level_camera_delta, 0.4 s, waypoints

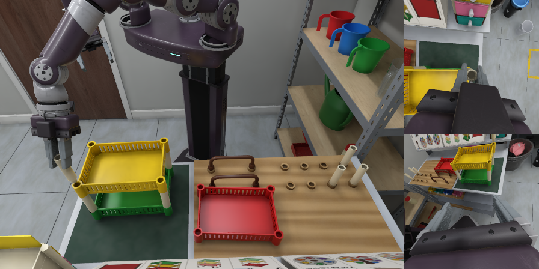R -406 479 866, 39 59 -71, -91 10 -41, 94. L -372 498 405, -6 86 -50, -99 -1 10, 23. Base. Camera 803, -2 71 71, 100 3 0

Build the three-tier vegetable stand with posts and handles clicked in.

R500500500500500500500 L500517499500500500477 B500500500
